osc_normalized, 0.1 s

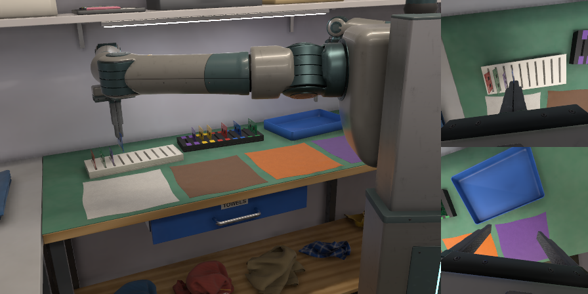R 668 28 160, 0 0 -100, 0 -100 0, 128. L 425 792 119, 0 0 -100, 45 -89 0, 0. Base. Camera -877 389 534, 94 5 -34, 4 -100 -4

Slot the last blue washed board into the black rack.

[0.000, 0.000, 0.000, 0.000, 0.000, 0.000, -1.00, 0.039, -0.059, 0.024, 0.000, 0.000, 0.000, 1.00, 0.000, 0.000, 0.000]
